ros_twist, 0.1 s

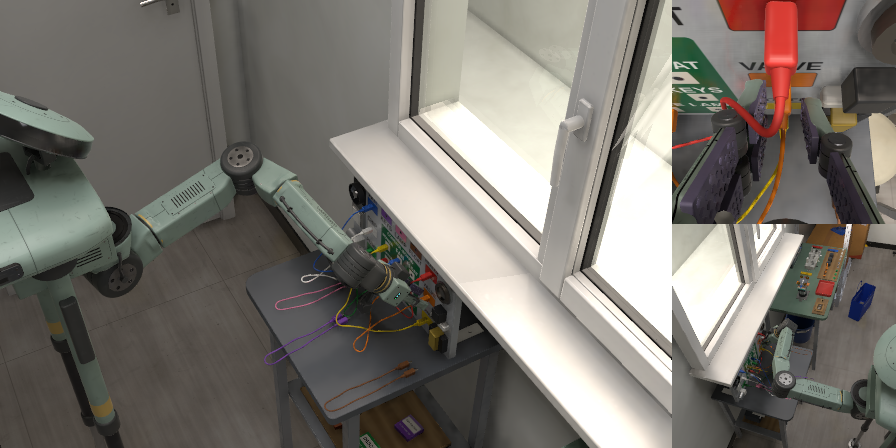R 795 -343 894, 65 -5 -76, -8 -100 0, 24. Base. Camera -63 -1390 2361, 39 63 -68, 84 -54 -1

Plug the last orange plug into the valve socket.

twist: {linear: {x: -0.054, y: 0.005, z: 0.058}, angular: {x: 0.00, y: 0.00, z: 0.00}}
gripper: {position: 0.024}
cmd_vel: {linear: {x: 0.000, y: 0.000}, angular: {z: 0.00}}
